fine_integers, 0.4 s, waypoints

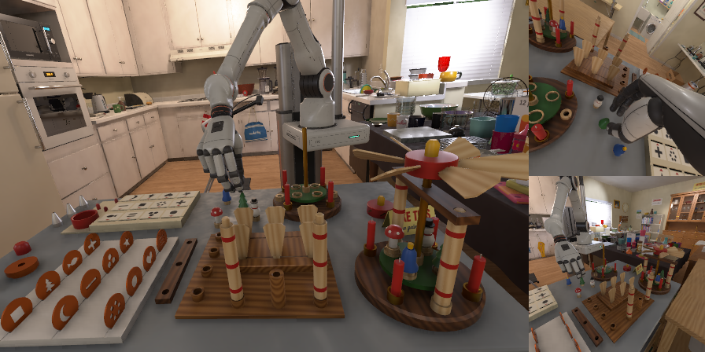R 444 -416 92, 5 14 -99, 91 -41 -1, 26, tips 21 43 177, 34 90 178, 9 90 178, -14 57 94, -30 55 85. Base. Camera 1154 -481 371, -92 19 -35, 23 97 -8
44429,-41630,9164,-25582,-16617,-1824,2608,2144,4268,17650,3355,9021,17794,869,8990,17800,-1380,5675,9387,-3033,5501,8480,0,0,0

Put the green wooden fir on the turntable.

44442,-41521,8595,-25599,-16665,-1786,3288,2144,3768,17650,3355,9521,17794,869,9490,17800,-1383,5674,9395,-3003,5505,8488,0,-6,1
